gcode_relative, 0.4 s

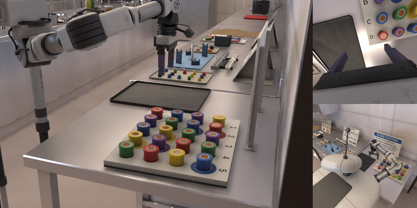R 667 171 180, -1 0 -100, 2 -100 0, 110. Base. Camera 1018 -999 487, -29 89 -34, 95 32 2

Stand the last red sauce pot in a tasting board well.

G91 G1 X-1.0 Y7.6 Z0.5
